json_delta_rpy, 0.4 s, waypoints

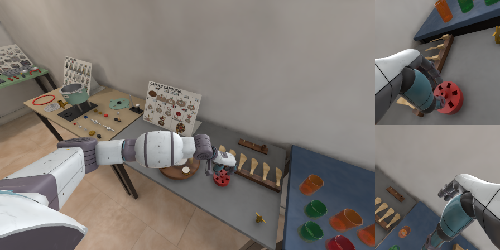R 560 -409 1332, 0 0 -100, 100 0 0, 119, tips 21 -14 152, 30 130 154, 6 130 155. L 564 -17 854, 7 -1 -100, -51 86 -5, 32, tips 22 -32 153, 34 -84 155, 9 -84 155. Base. Head 18 42. Camera 107 26 1555, 71 23 -67, 31 -95 0

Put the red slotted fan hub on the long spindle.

{"right": {"position": {"x": 0.1, "y": -0.1, "z": 0.0}, "thumb": {"thumb_x": 0.0, "thumb_y": 0.1, "thumb_z": 0.0}}, "left": {"position": {"x": -0.2, "y": 0.4, "z": -25.6}, "rotation": {"roll": 0.1, "pitch": 0.1, "yaw": -0.5}, "thumb": {"thumb_x": 0.3, "thumb_y": 0.0, "thumb_z": 0.0}, "index": {"index_x": 0.0, "index_y": 0.1, "index_z": 0.0}}}
